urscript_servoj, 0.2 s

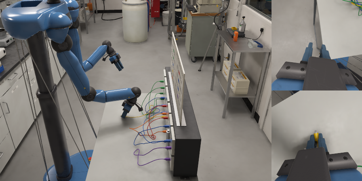R joints -16 11 74 15 -105 -140, 400 -67 20, -39 16 -91, 38 92 -1, 14. L joints 39 -6 126 28 -104 -54, 407 354 200, 45 -21 -87, -42 -91 0, 28. Torso joints 809. Base. Camera 366 -1627 1094, 7 87 -49, 100 -9 -3
servoj([-0.2731, 0.1989, 1.2938, 0.2672, -1.8335, -2.4485]) # right
rq_move(218) # right
servoj([0.6861, -0.1100, 2.2008, 0.4807, -1.8126, -0.9387]) # left
rq_move(180) # left
set_torso([0.809])
set_base([0.000, 0.000, 0.0000])

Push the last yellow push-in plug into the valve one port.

servoj([-0.2938, 0.1524, 1.4512, 0.2308, -1.8734, -2.3724]) # right
rq_move(254) # right
servoj([0.6875, -0.1110, 2.2021, 0.4815, -1.8129, -0.9396]) # left
